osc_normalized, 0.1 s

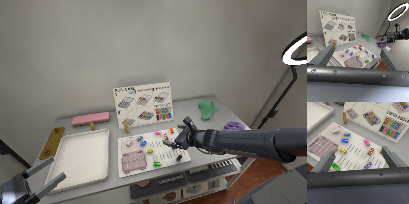R 452 -214 978, 71 38 -59, 56 -82 14, 110. L 341 254 1067, 63 -78 -7, -74 -62 25, 110. Base. Camera 56 -20 1515, 77 -18 -61, -23 -97 0

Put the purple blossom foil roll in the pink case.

[0.055, 0.056, 0.010, -0.006, 0.055, -0.011, -1.00, 0.000, 0.000, 0.000, 0.000, 0.000, 0.000, -1.00, 0.000, 0.000, 0.000]
